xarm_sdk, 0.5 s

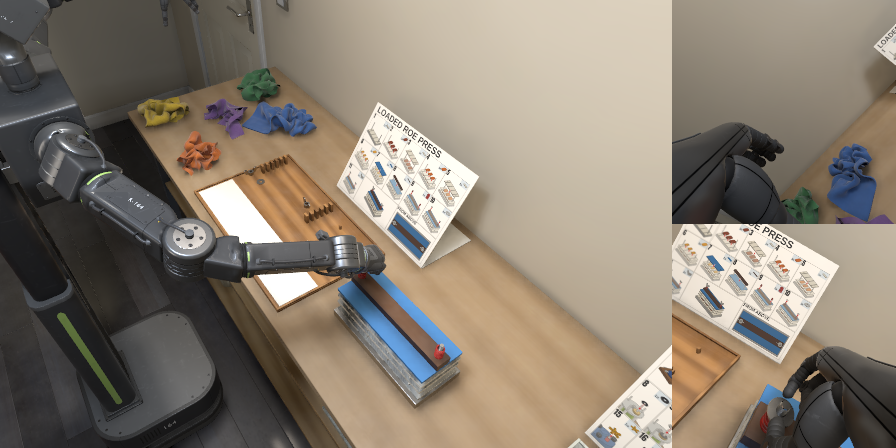R 552 -549 160, 2 25 -97, 100 0 2, 13, tips 15 21 91, 15 56 92, 5 38 53, -9 35 47, -18 35 43. L 512 345 452, 20 -2 -98, -98 9 -20, 81, tips 13 10 103, 18 -89 104, 3 -90 105, -11 -90 102, -24 -88 86. Base. Camera 78 -1148 1082, 39 58 -71, 83 -55 0
right.set_servo_cartesian([552.5, -549.1, 160.1, 178.8, -14.4, 90.3])
right.set_gripper_position(135)
right.move_thumb(14.7, 21.4, 90.7)
right.move_index(14.7, 56.0, 91.9)
right.move_middle(5.0, 37.8, 53.4)
right.move_ring(-8.8, 35.4, 47.4)
right.move_little(-18.2, 34.6, 43.1)
left.set_servo_cartesian([511.7, 345.0, 452.3, -168.6, -0.2, -95.6])
left.set_gripper_position(850)
left.move_thumb(12.6, 10.3, 103.3)
left.move_index(17.7, -89.0, 104.3)
left.move_middle(3.3, -89.5, 105.2)
left.move_ring(-10.5, -90.1, 102.1)
left.move_little(-23.7, -87.9, 85.7)
base.move(0.0, 0.0, 0.0)

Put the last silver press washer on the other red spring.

right.set_servo_cartesian([554.4, -520.0, 185.8, 179.1, -13.9, 90.2])
right.set_gripper_position(217)
right.move_thumb(13.7, 16.4, 90.7)
right.move_index(13.7, 62.0, 91.9)
right.move_middle(5.0, 37.0, 61.7)
right.move_ring(-8.7, 33.4, 54.8)
right.move_little(-17.4, 32.7, 49.3)
base.move(0.0, 0.1, 0.0)
